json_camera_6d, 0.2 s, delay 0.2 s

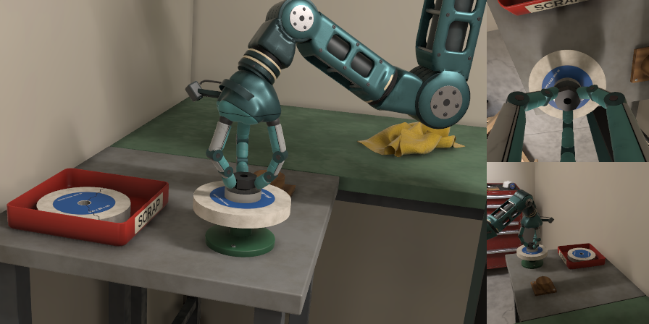R 2 22 986, -6 95 31, 81 -14 58, 33, tips 0 -25 151, 21 12 151, -22 12 151. Base. Camera 434, 6 -95 -31
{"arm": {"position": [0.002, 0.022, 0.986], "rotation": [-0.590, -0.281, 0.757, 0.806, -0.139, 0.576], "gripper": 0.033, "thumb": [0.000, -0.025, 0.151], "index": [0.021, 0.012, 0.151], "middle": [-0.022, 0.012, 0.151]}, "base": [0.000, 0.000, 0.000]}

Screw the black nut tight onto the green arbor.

{"arm": {"position": [0.001, 0.021, 0.986], "rotation": [-0.985, -0.107, 0.135, 0.162, -0.299, 0.941], "gripper": 0.019, "thumb": [0.000, 0.001, 0.138], "index": [-0.008, -0.005, 0.131], "middle": [0.008, -0.006, 0.131]}, "base": [0.000, 0.000, 0.000]}
